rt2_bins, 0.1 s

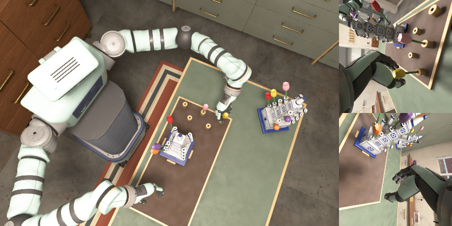R 552 -190 204, 36 -21 -91, 50 87 0, 41, tips 12 12 105, 18 66 106, 3 66 105. L 638 239 114, 44 -12 -89, 25 97 0, 33, tips 12 -17 104, 18 -62 106, 4 -62 105. Base. Camera 590 -129 1102, -15 25 -96, 86 52 0

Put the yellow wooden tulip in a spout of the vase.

0 128 128 128 128 128 128 125 128 128 128 128 128 128 128 128 128 128 128 128 128 128 128 181 128 124 128 128 130 128 128 132 128 128 128 128
